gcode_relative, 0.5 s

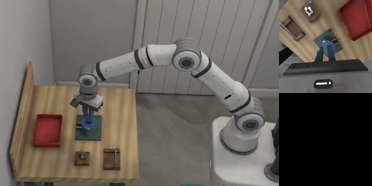R 697 33 116, 0 0 -100, 93 -37 0, 15. Camera 493 1197 1427, 1 -71 -70, -99 -10 9

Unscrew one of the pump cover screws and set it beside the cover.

G91 G1 X-2.7 Y6.9 Z-52.1 A0.0 B-0.1 C-0.5 S15.0
